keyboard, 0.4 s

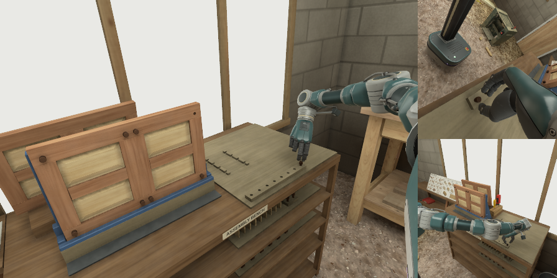R 332 500 838, -9 99 4, -40 0 -92, 21, tips 15 28 124, 24 65 126, 7 65 126, -10 40 66, -22 39 60. Base. Camera 567, -3 43 90, 100 8 0

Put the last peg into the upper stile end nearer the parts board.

> a1 w1 x1
